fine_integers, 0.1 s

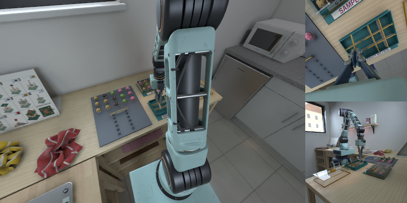R 443 -104 83, 0 -1 -100, -16 -99 1, 2. Base. Camera -7 108 626, 62 -23 -75, -35 -93 0
44346,-10412,8345,31173,-2489,-4,220,0,0,0

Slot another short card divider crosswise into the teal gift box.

44157,-13701,7587,31232,565,-18,1,-1,0,0
